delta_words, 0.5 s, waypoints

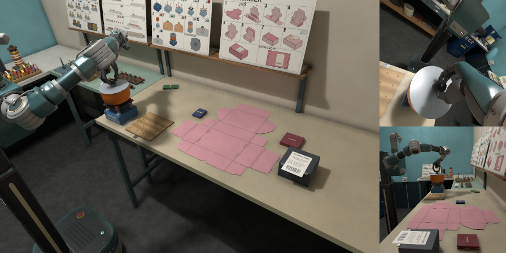R -456 604 1253, 1 100 0, -77 1 -64, 26, tips 14 27 124, 24 67 125, 6 67 125, -10 40 61, -21 40 55. Base. Camera 834, -6 60 80, 100 9 0

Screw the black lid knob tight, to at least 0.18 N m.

R left 1 up 1 near 1 cw 66 close 15t502515496i499493498m500492497r500501496l500501497 B500500500
